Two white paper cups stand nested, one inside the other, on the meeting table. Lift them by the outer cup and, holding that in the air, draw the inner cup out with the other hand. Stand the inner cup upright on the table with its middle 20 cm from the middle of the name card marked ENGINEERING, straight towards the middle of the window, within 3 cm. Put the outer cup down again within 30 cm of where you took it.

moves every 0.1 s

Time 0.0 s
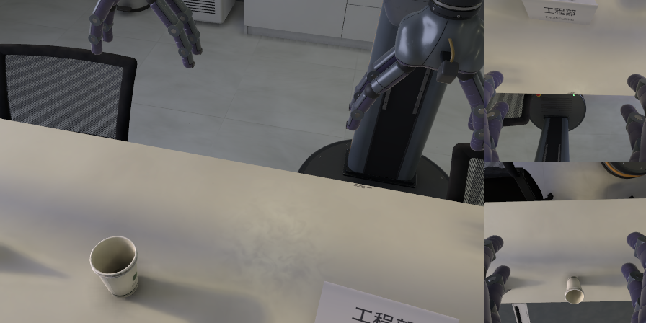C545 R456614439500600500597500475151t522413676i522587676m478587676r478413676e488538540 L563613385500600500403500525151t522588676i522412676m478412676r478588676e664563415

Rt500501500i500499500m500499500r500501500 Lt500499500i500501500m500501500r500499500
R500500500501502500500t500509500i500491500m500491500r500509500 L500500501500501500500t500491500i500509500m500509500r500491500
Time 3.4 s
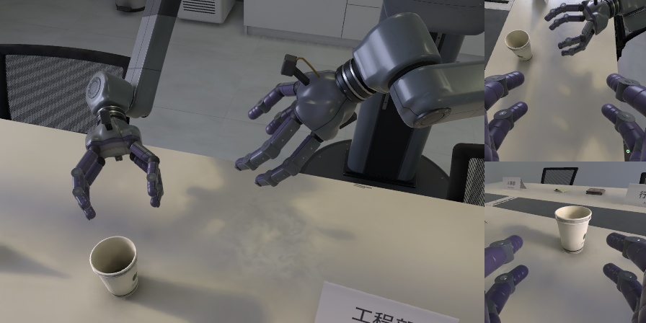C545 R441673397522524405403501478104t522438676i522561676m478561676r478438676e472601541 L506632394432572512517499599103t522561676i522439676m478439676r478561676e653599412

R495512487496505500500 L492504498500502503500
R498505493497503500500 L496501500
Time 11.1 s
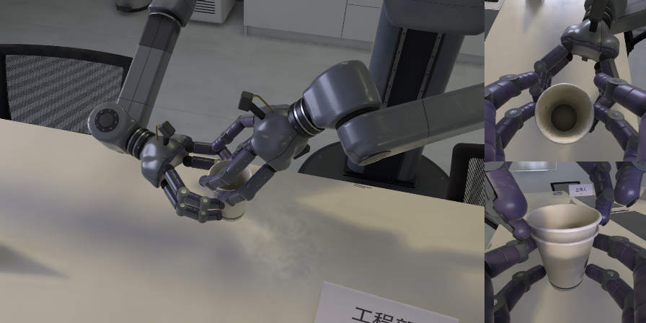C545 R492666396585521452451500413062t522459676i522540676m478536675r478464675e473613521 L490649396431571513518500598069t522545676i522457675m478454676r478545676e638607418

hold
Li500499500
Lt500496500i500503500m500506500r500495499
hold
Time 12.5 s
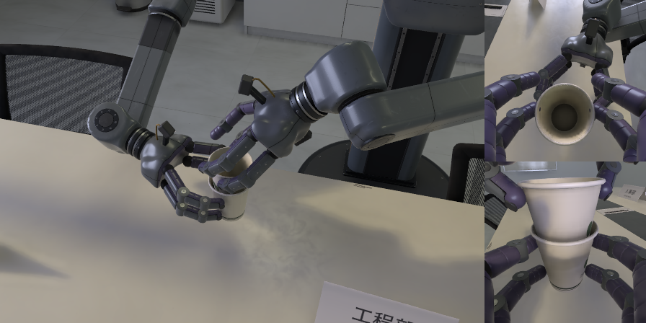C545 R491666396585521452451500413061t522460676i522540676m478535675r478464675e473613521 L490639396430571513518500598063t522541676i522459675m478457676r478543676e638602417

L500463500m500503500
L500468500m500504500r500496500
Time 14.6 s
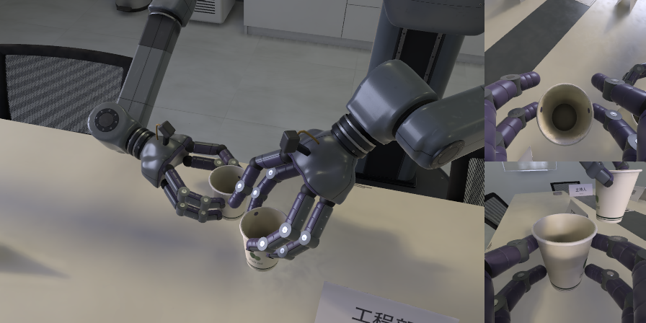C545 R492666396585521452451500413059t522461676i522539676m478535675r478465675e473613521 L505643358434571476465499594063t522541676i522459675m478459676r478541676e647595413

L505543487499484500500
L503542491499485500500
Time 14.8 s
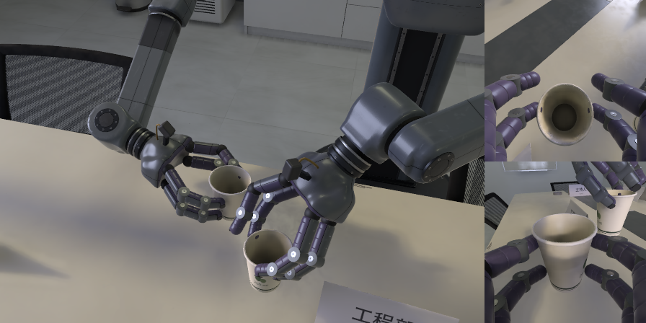C545 R491666396585521452451500413059t522461676i522539676m478535675r478465675e473613521 L506652354437571468454500589063t522541676i522459675m478459676r478541676e646596414

L502537495500488500500
L501530498500492500500r500497500
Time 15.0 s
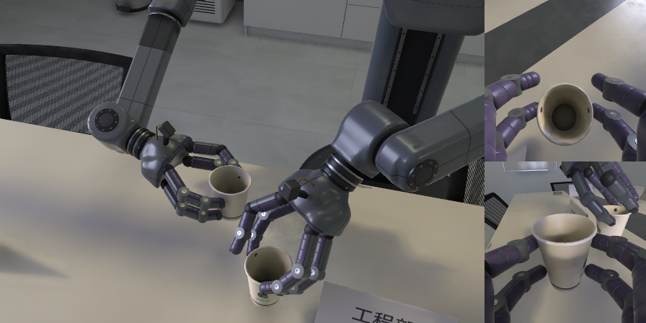C545 R491666396585521452451500413059t522461676i522539676m478535675r478465675e473613521 L507661353440571462446499584063t522541676i522459675m478459676r478541676e644597414

L501521500499495500500m500503500
L501514500
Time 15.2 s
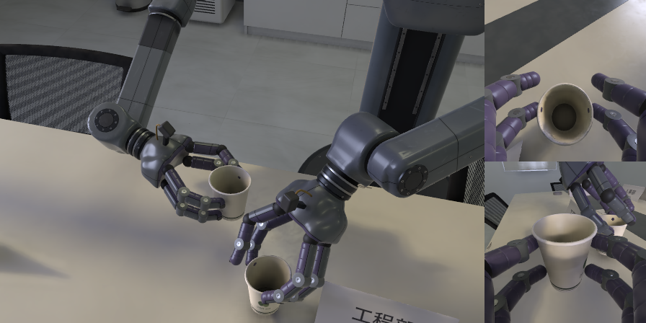C545 R491666396585521452451500413059t522461676i522539676m478535675r478465675e473613521 L507666353442570459442500582063t522541676i522459675m478459676r478541676e643598415

L500508500
L500505500t500504500i500496501m500498500r500501500
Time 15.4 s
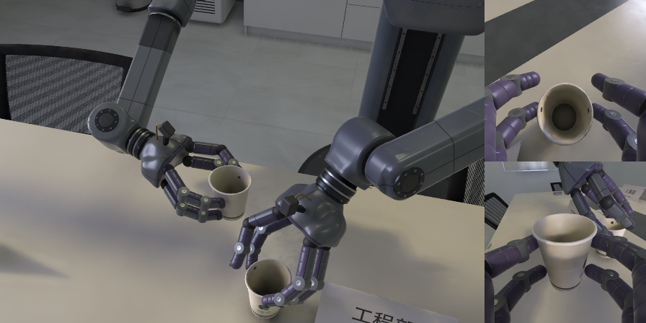C545 R492666396585521452451500413059t522461676i522539676m478535675r478465675e473613521 L507668352442570459442500582063t522541676i522459675m478459676r478541676e642599415

Lt500511500i500488501m500489500r500511500
Lm500487500r500513500
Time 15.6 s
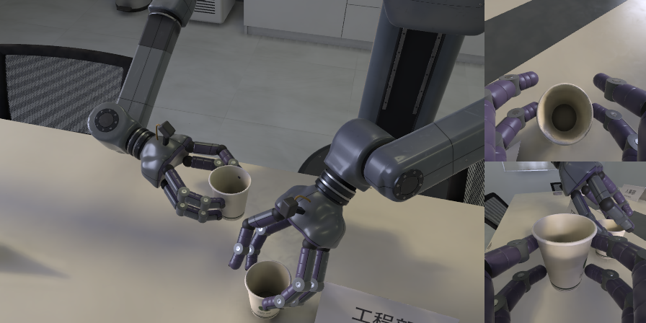C545 R491666396585521452451500413059t522461676i522538676m478535675r478465675e473613521 L507669352442570459442500582073t522546676i522454676m478456676r478544676e642599415

Lr500510500
Lt500502500m500496500r500504500
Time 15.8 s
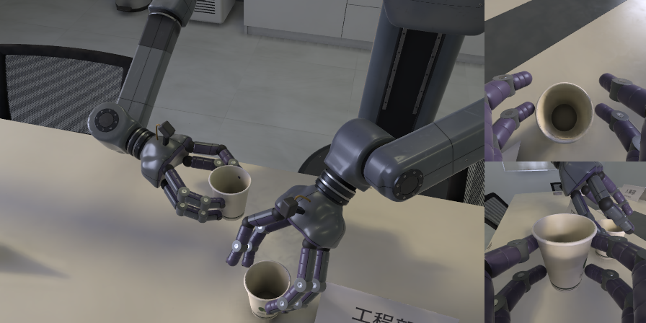C545 R491666396585521452451500413059t522461676i522538676m478535675r478465675e473613521 L507669352442570459442500582084t522552676i522448676m478448676r478552676e642599415

hold
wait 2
R500503500 L501499500t500509500i500492500m500492500r500508500
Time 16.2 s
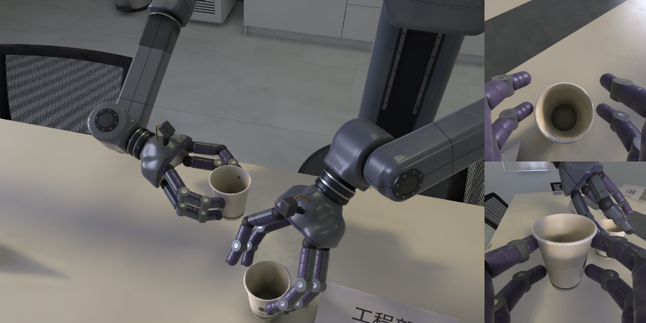C545 R491666396585521452451500413059t522461676i522538676m478535675r478465675e473613521 L507669352442570459442500582086t522553676i522447676m478447676r478553676e642599415

R500506500 L501497500
R500511500 L501493500t500506500m500494500
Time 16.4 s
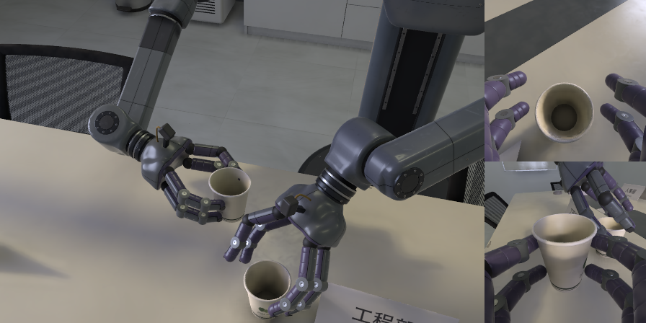C545 R491667396585521452451500413059t522461676i522538676m478535675r478465675e473614520 L507668353442570459442500582100t522560676i522441676m478440676r478560676e643599415

R500516500 L502489501
R501520500 L505482503
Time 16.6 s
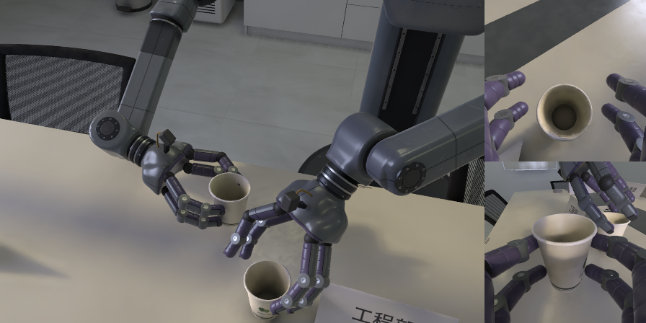C545 R491672396585521452451500413059t522461676i522538676m478535675r478465675e474616519 L507665353442570459442500582101t522561676i522440676m478440676r478561676e643598415

R501521501 L508475505
R501519501 L511469508
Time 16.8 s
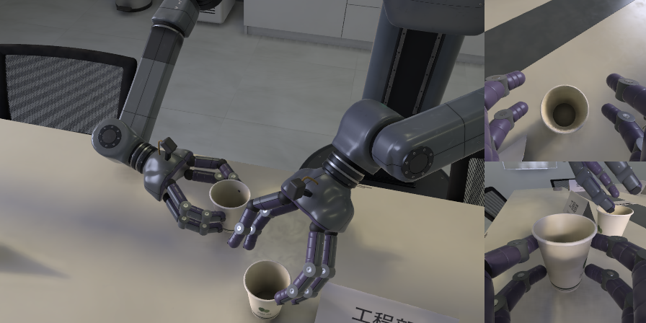C545 R491676396585521452451500413058t522461676i522538676m478535675r478465675e475618518 L509659354442570459442500582101t522561676i522440676m478439676r478561676e646594414

R501516500 L515467510
R501512500 L517466512
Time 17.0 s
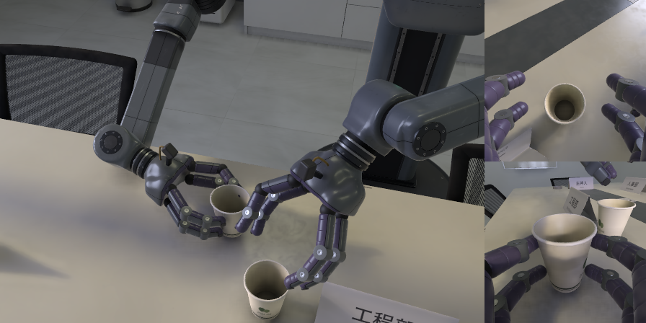C545 R492680396585520452451500413058t522461676i522538676m478535675r478465675e476620516 L513651357442570458442500581102t522561676i522440676m478439676r478561676e651590412

R500509500 L518468513501500499500
R500505500 L517472512
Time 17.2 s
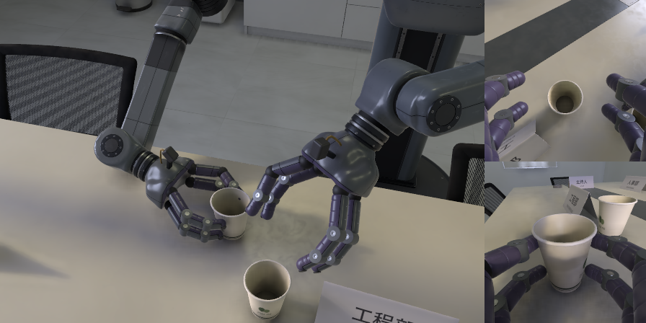C545 R491681396585521452451500413058t522461676i522538676m478535675r478465675e476621516 L517645359442570458442500581102t522561676i522440676m478439676r478561676e656585411

R500503500 L515478511
L511485508
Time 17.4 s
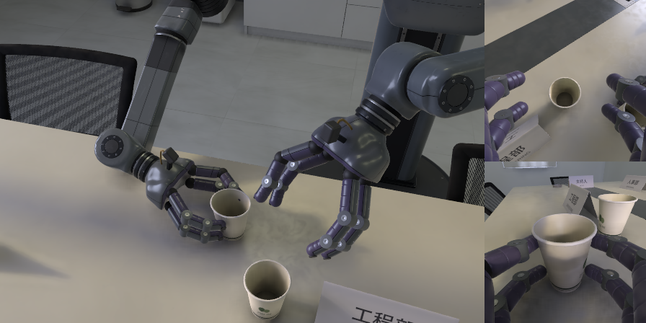C545 R491682396585521452451500413058t522461676i522538676m478535675r478465675e476621515 L520640362442570459442500581102t522561676i522440676m478439676r478561676e660582411

Rm500499500r500501500 L507490505
Rt500501500i500499500
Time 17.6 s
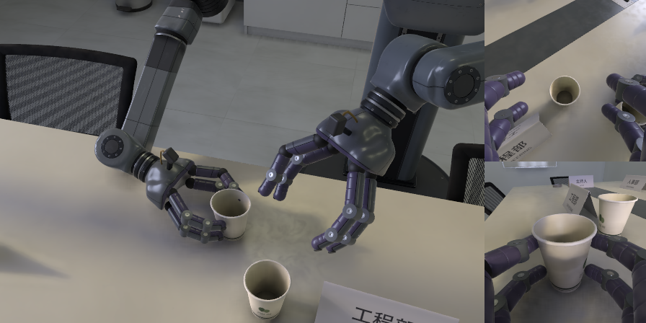C545 R491682396585521452451500413058t522461676i522538676m478535675r478465675e476621515 L521639363442571459442500581102t522561676i522440676m478439676r478561676e662581411

Rt500499500i500501500m500501500r500499500
Rt500498500i500502500m500503500r500497500 L500500500
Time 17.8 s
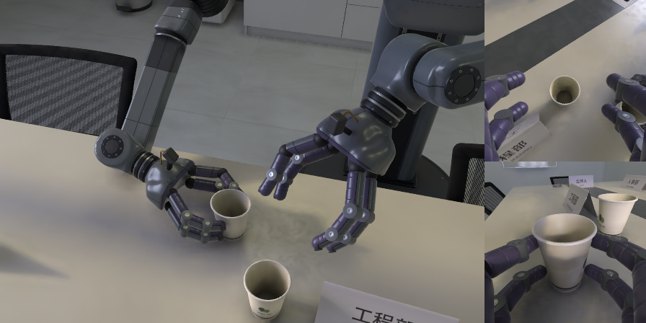C545 R491682396585521452451500413060t522460676i522539676m478535675r478465675e476621515 L521639363443571459442500581102t522561676i522440676m478439676r478561676e662581411

Rt500496500i500504500m500505500r500495500
Rt500495500i500505500m500505500r500495500
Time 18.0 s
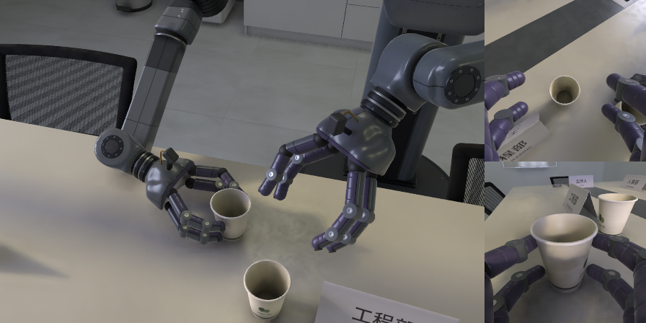C545 R491682396585521452451500413065t522457676i522541676m478538675r478462675e476621515 L521639363443571459442500581102t522561676i522440676m478439676r478561676e662581411

Rt500494500i500507500m500509501r500491501
Rm500508501r500492501
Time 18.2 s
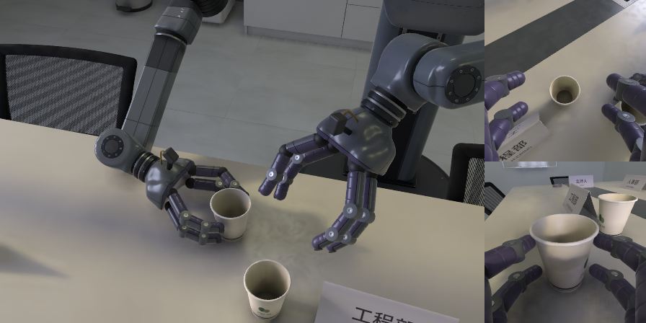C545 R491682396585521452451500413072t522454676i522545676m478543676r478457676e476621515 L521639363443571459442500581102t522561676i522440676m478439676r478561676e662581411

hold
Rm500503500r500497500
hold
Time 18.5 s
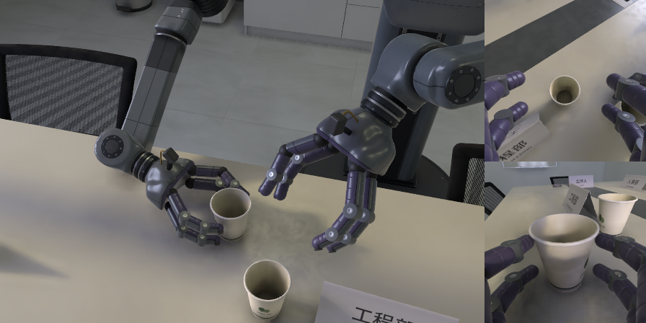C545 R491682396585521452451500413075t522453676i522547676m478547676r478453676e476621515 L521639363443571459442500581102t522561676i522440676m478439676r478561676e662581411

hold
R496499503t500492500i500508500m500508500r500492500
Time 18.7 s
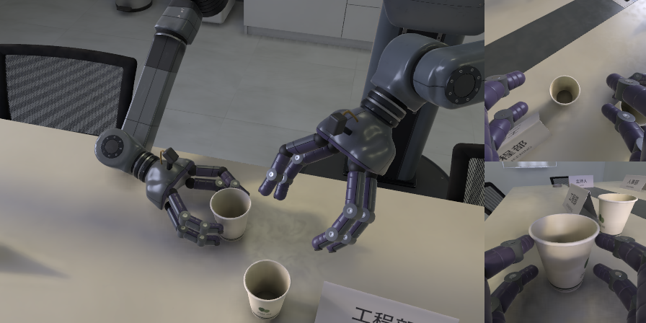C545 R491682396585521452451500413076t522452676i522548676m478548676r478452676e476621515 L521639363443571459442500581102t522561676i522440676m478439676r478561676e662581411

R491497506t500486500i500515500m500515500r500485500
R484494509i500513500m500513500r500487500
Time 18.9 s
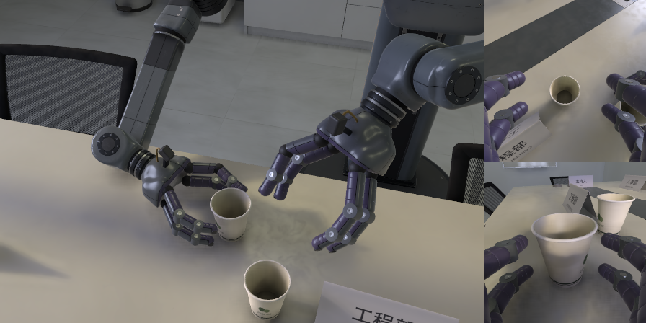C545 R489681398585521452451500413096t522442676i522557676m478558676r478442676e476621516 L521639363443571459442500581102t522561676i522440676m478439676r478561676e662581411

R479491512
R474485515
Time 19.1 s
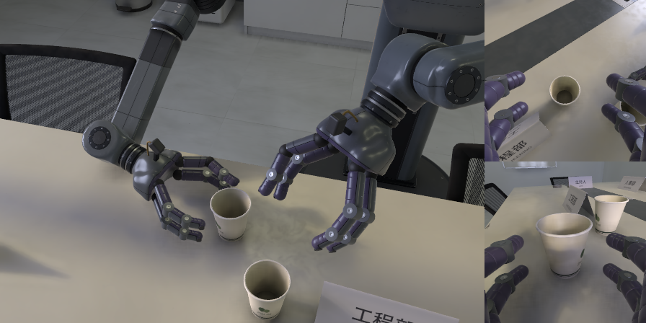C545 R483679401585521452451500413103t522439676i522561676m478561676r478439676e476620517 L521639363443571459442500582102t522561676i522440676m478439676r478561676e662581411

R472479517
R473474517
